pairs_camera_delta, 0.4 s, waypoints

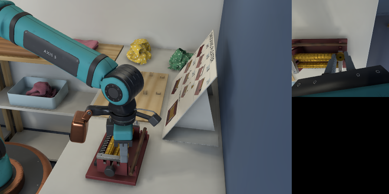R -61 161 883, -2 86 52, 3 52 -85, 25. Camera 688, 2 -85 -52

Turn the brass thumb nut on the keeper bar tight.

position x=+0 y=+0 z=+0 rotation rx=-0.3 ry=+13.1 rz=+8.0 grip=-25
